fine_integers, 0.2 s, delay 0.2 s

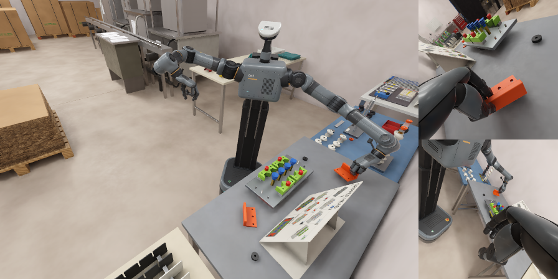R 448 -379 411, 1 0 -100, -8 100 0, 30, tips 17 24 124, 26 70 125, 6 70 124, -13 41 66. L 438 613 79, 0 0 -100, -53 85 1, 6, tips 16 -34 123, 24 -56 125, 6 -57 124, -13 -41 58. Base. Camera 1416 -26 898, -77 -19 -61, -25 97 2
44847,-37871,41110,-1313,31304,28,2962,1681,2375,12379,2560,6983,12485,560,6990,12450,-1316,4075,6635,43776,61262,7863,8640,-30171,-78,571,1591,-3410,12337,2427,-5596,12533,560,-5665,12426,-1334,-4085,5817,0,0,0

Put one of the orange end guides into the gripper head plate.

44801,-37918,41110,-1312,31300,35,2967,1692,2357,12345,2612,6983,12485,560,7022,12448,-1337,4085,6585,45465,58235,11041,9119,-30022,133,0,2056,-6451,10975,2228,-3715,11665,560,-4177,11631,-1322,-4106,5771,-1,2,-2
